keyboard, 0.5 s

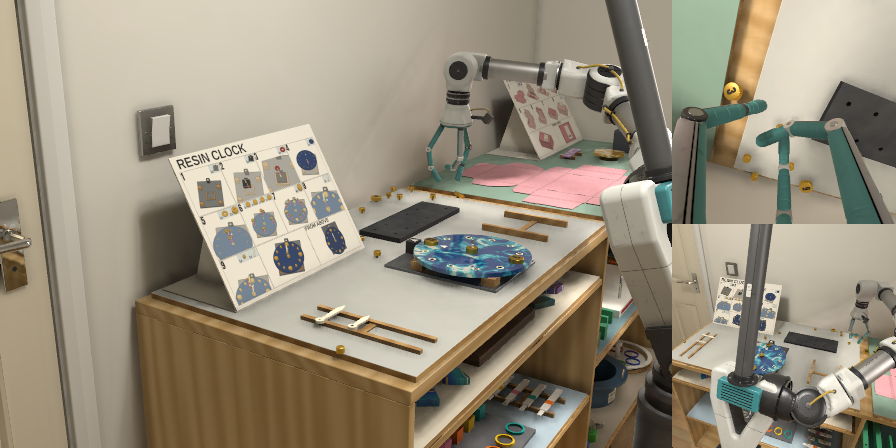R 303 512 2014, -4 100 4, -70 0 -71, 48, tips 0 -31 200, -25 -14 168, -27 16 200. Base. Camera 1418, 0 30 95, 100 0 0

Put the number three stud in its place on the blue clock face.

> d10 w16 q18 j4 x1
